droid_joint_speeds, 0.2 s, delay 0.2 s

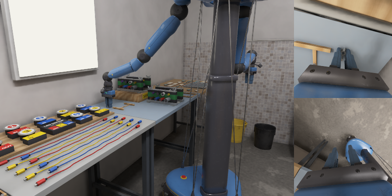R joints 50 -4 115 0 -111 -150, 286 -461 161, 0 0 -100, -98 -17 0, 34. L joints 66 34 34 0 -68 -104, 289 687 15, 0 0 -100, 61 80 0, 17. Torso joints 806. Base. Camera -1318 645 456, 96 -15 -23, -16 -99 -1

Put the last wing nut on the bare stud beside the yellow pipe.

[0.01, 0.01, -0.01, 0.00, 0.00, -0.01, 0.63, -0.09, -0.52, 1.21, 0.00, -0.68, 0.09, 1.00, 0.000, 0.000, 0.000, 0.00]
